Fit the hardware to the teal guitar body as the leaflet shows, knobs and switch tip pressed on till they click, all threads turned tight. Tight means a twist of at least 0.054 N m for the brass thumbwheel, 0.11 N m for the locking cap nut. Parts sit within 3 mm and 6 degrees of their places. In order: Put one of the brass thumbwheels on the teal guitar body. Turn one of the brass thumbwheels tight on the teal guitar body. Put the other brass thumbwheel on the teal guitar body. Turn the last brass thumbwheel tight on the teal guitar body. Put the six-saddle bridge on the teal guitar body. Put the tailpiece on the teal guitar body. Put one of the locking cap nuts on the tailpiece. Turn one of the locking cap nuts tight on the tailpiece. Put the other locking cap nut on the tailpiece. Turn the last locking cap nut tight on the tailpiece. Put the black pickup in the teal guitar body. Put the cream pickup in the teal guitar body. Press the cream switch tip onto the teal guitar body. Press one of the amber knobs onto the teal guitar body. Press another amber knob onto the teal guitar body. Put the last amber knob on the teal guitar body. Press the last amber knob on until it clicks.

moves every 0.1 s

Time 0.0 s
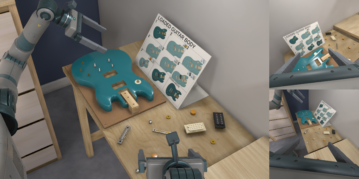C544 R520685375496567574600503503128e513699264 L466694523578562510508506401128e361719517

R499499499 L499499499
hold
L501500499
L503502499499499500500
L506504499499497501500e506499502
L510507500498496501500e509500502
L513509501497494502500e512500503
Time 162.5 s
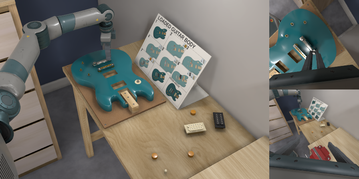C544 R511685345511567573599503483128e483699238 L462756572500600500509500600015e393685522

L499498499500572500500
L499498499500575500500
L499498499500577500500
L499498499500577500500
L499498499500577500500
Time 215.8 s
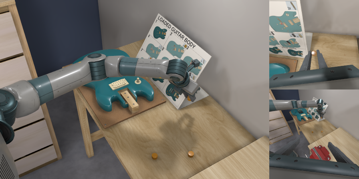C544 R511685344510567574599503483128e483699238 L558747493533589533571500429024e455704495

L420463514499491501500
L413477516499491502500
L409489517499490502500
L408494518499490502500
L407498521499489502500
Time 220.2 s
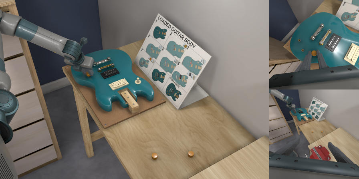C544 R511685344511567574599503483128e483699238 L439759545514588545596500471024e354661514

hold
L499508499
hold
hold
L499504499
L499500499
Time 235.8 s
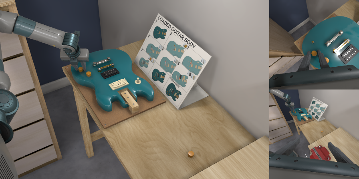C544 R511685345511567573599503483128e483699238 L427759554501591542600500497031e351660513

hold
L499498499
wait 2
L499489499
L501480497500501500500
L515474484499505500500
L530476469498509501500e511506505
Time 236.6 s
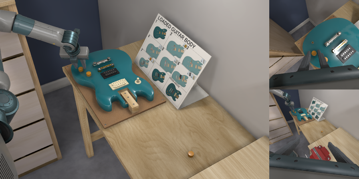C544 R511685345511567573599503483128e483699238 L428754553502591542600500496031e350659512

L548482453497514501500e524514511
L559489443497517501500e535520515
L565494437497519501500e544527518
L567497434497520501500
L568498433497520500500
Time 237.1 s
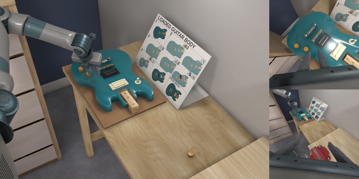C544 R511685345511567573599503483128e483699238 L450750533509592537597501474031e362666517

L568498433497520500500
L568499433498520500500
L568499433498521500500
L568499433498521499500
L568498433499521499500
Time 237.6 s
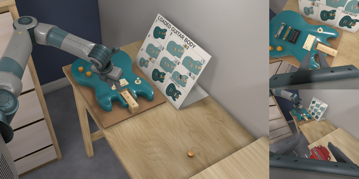C544 R511685345511567573599503483128e483699238 L477750507518593531586500449031e388681522

L568498433499520498500
L568498433500520498506
L568498433500520498500
L568498433501520497500e579530474
L568498433501521497500e576526470
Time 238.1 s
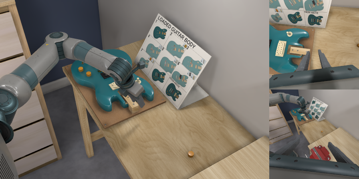C544 R511685345511567573599503483128e483699238 L504750482527593524569499428037e419697516

L567498433501521497500
L567498433502521497500
L567498433502520496500
L568500433502520495500
L568503434502520495500
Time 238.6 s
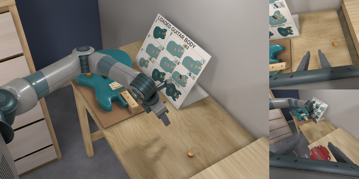C544 R511685345511567573599503483128e483699238 L531750457536592517547498412037e446704502

L566509435503520495500
L562517439503518495500
L549527451503515496500
L535534465502510496500
L519535480501506497500
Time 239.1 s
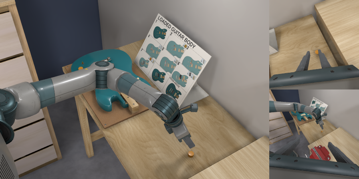C544 R512685344511567574599503483128e483699238 L554757435543590512526500403037e464710485

L508530491e503513491
L502522498
L500515500
hold
hold
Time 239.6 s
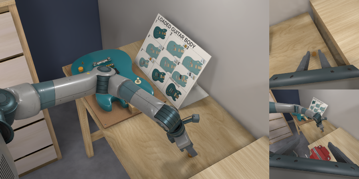C544 R511685344511567574599503483128e483699238 L557766433545589511523500403037e464714483

L499501500
hold
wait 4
L499499501
hold
hold
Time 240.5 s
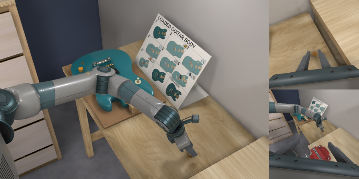C544 R511685344511567574599503483128e483699238 L557767433545589511523500403037e464714483

hold
L498507500
L498515501
L498518501
L498515501
L499510500
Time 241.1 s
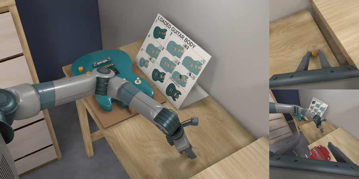C544 R511685344511567574599503483128e483699238 L556772434545589511523500403037e463716483

L499506500
hold
hold
hold
L499499499500500500479
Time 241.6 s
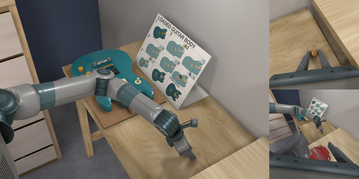C544 R511685344511567574599503483128e483699238 L556773434545589511523500403037e463717483

hold
hold
L499499500
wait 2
L499488500500500500490
L498476501
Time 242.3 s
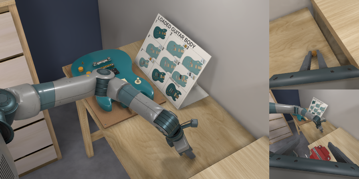C544 R511685344511567574599503483128e483699238 L556773434545589511523500403023e463717483

L495458504500499500500
L488446510500498500500
L475442524500495501500
L461444539499491502500
L448457551499488503500
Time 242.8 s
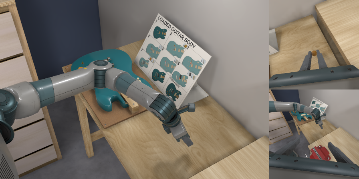C544 R511685344511567574599503483128e483699238 L551755439544589512528500404023e460709489

L440470560498486503500
L435483564499485503500e446482546
L433491567499485503500
L432497567499485503500
L431499567499484503500
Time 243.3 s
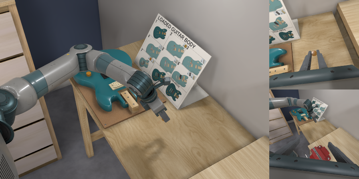C544 R511685345511567574599503483128e483699238 L527747463539590518545499411023e439701507

L432499567499484503500
L431500567500484503500
L432499567500484502500
L432499566500484502500
L432499566500484501500
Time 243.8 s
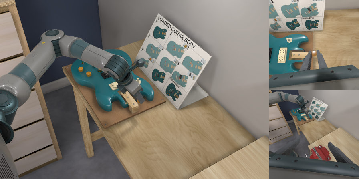C544 R511685345511567574599503483128e483699238 L501747490532591525563499422023e408692519

L432499566501484501500
L432498566501484501500
L432498565501484501500
L433498565501485500500e430458493
L433498566501485500500e432461489
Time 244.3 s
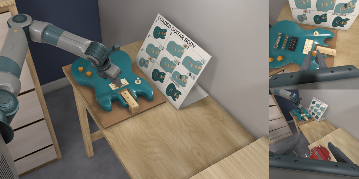C544 R511685345511567574599503483128e483699238 L475747515525591532578500437023e378675521

L432498566502485499500e436464485
L432498566502484499500e442467483
L432498566502484499500e446470481
L432499565502484499500e453475481
L433500565503485499500e458480481
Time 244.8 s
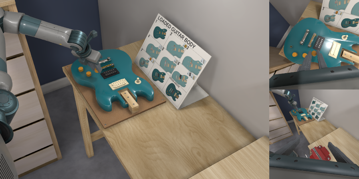C544 R511685345511567574599503483128e483699238 L449747541519590538589500455023e354662514

L435502563503485499500
L443506555503487499500
L453510545503489499500
L469514529502493499500
L483515515
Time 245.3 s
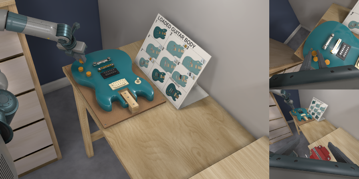C544 R511685345511567574599503483128e483699238 L428750562514589544595500470023e344658509

L493513505
L497510500
hold
L499502499
hold
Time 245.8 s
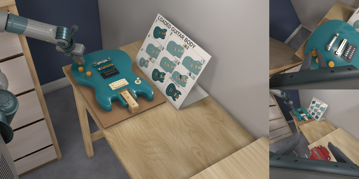C544 R511685345511567574599503483128e483699238 L426755563513589544596500471023e344658509

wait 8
L499498498
hold
hold
hold
L502500507
L504502514
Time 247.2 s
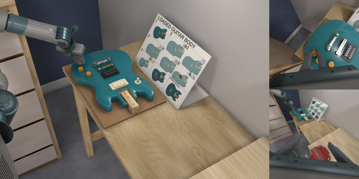C544 R511685345511567574599503483128e483699238 L427755564513589544596500471023e344658510

L505502516
L503502513
L502501507
L500501502
L499502500
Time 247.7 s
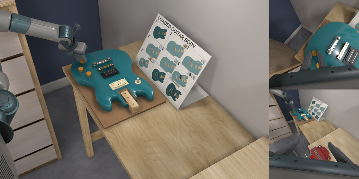C544 R511685345511567574599503483128e483699238 L428756568513589544596500471023e347660511

L499504499
L499506500
L499508499
L499510499
L499513500
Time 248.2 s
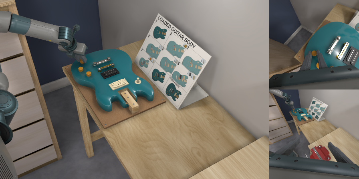C544 R511685344511567574599503483128e483699239 L428756568514588546596500472023e347660511

L499515500
L499517500
hold
hold
hold
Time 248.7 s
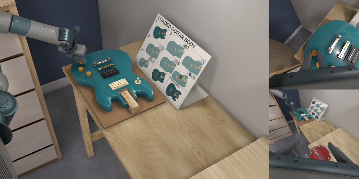C544 R511685344511567574599503483128e483700239 L427758567513588545596500472023e348661511

hold
hold
L501505503
L501500503
L501498503
L501496503
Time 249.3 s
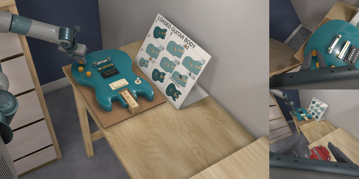C544 R511685345511567574599503483128e483700239 L427758567513589543596500472023e348660511

hold
hold
hold
L501496503502500499510
L501497503502500499508
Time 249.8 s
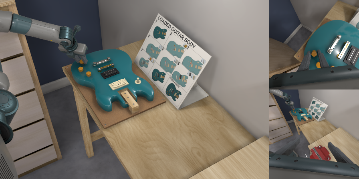C544 R511685345511567574599503483128e483699239 L428758568513589544596500472032e348660511

hold
hold
hold
hold
hold
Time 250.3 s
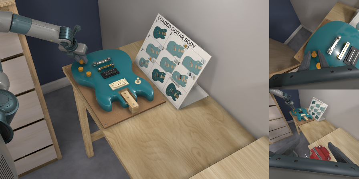C544 R511685345511567574599503483128e483699238 L428758568513589544596500472031e348660511

L499490499
L499480499e494498497
L498466497
L497455493499500500500
L495445486499499500500
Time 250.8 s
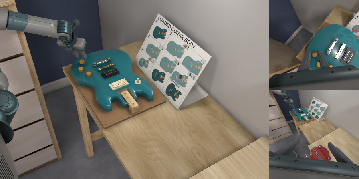C544 R511685345511567573599503483128e483699238 L428748567513589544596500472031e345658510

L493440479498498500540
L492443474498498501540
L491450473497498501540e486485488
L493462475497499501540
L494472480498499500540
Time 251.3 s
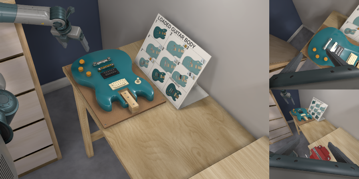C544 R511685345511567574599503483128e483699238 L425728558511590542597500474117e338651504

L495483487499499500522
L497491492
hold
L499498498
hold
hold
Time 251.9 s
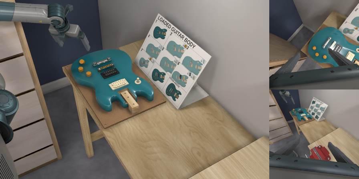C544 R511685345511567573599503483128e483699239 L425725556511590541597500475128e337650503

L499510501504501499476
L499522502509501498460
L499539504515502496460
L500550505518503494460e496521505
L501554508518504494460
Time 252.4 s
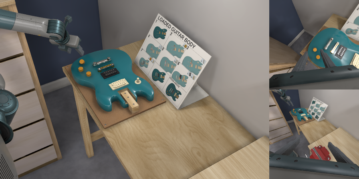C544 R511685345511567574599503483128e483699239 L424737558515583554596500473046e336652503

L504552510516504494481
L505543512512503496500
L505533512
L503520509504501499500
hold
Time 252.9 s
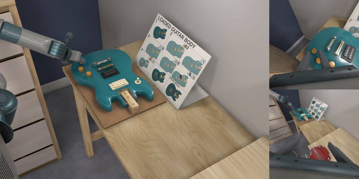C544 R511685345511567573599503483128e483699238 L426752563520574564595500470037e338662507

L500503502
hold
hold
hold
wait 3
L501504504501499500500
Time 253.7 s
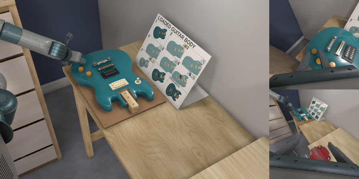C544 R511685345511567574599503483128e483699238 L426753563520574564595500470037e339663508

L503510510501498500500
L504513512
L503512511
L501507507
L500504504
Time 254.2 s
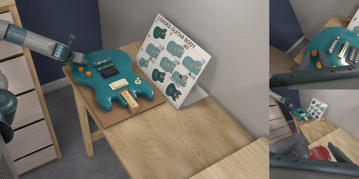C544 R511685345511567573599503483128e483699239 L427758567519573565596501471037e342665510

hold
hold
hold
hold
L499498499500500499479
hold
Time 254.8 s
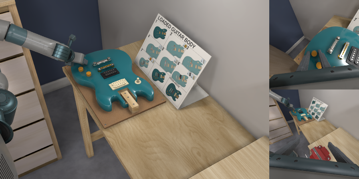C544 R511685345511567573599503483128e483699238 L428758568519573565596500471035e343665510

hold
L499499499500500500500
hold
hold
L499496499500500500490
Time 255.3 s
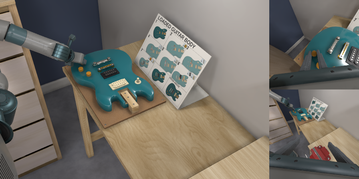C544 R511685345511567574599503483128e483699238 L428758568519573565596500471023e342665510

L499493499
L499490499499500500500
L499488499496500501500
L498489498489500504500
L497490497481500506500
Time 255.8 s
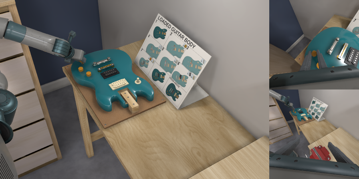C544 R511685345511567574599503483128e483699238 L427755568518578560596500472023e342663510

L497493494473500508500
L497496491469500509500e519490506
L498499488468500509500e523501510
L499501486468500509500
L499502486473500507500
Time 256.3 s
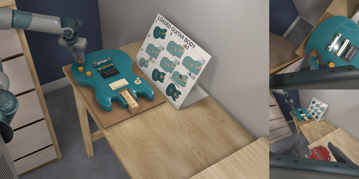C544 R511685345511567574599503483128e483699238 L426755565506597525596501472023e349660512

L499502489478501505500
L499501492486501503500
hold
hold
hold
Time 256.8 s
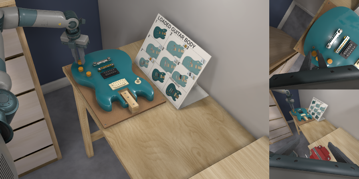C544 R511685345511567574599503483128e482699238 L426755562503600509596500471023e354663514

hold
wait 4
L502501508
L504503515
L505504517
L504503514
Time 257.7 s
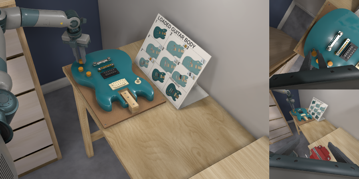C544 R511685345511567574599503483128e482699238 L427756566503600509596500471023e357664516

L502502508
L500501503
L499503500
L499504499
L499506499
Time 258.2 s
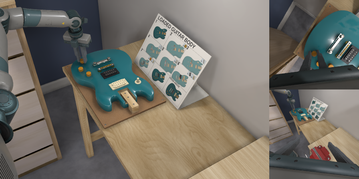C544 R511685345511567574599503483128e482699238 L428758568503600509596500471023e358665516

L499507500
L499507499
L499507499
L499507499
L499508499
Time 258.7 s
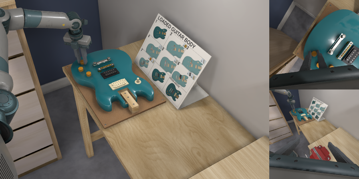C544 R511685344511567574599503483128e482699238 L428760568503599510596499471023e359666516

L499509499
hold
hold
hold
L499504499
L499500499
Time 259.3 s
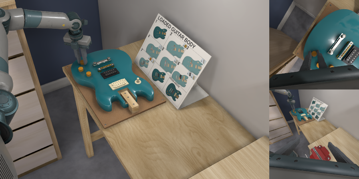C544 R511685344511567574599503483128e483699238 L428760568503599510596500471023e359666517

L499498499
L499496499
hold
hold
hold
L499496499500500500510
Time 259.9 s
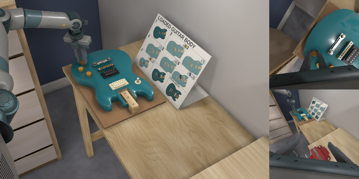C544 R511685345511567573599503483128e483699238 L428760568503600509596500471023e359665516

L499496499500500500508
hold
hold
hold
hold
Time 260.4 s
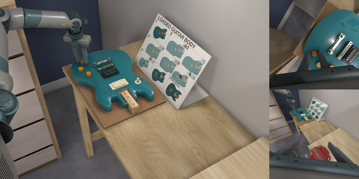C544 R511685345511567574599503483128e482699238 L428759568503600509596500471033e359665516

hold
hold
hold
L499489499
L499477499e497499499
L499462499501499500500e493495497
